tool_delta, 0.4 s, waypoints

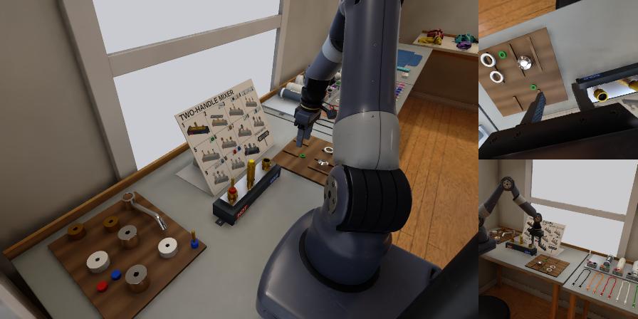R 243 500 776, 0 100 0, -59 -1 -81, 55. Base. Camera 655, 2 61 79, 100 -3 0

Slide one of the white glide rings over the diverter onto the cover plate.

R539350557501500500500 B500500500
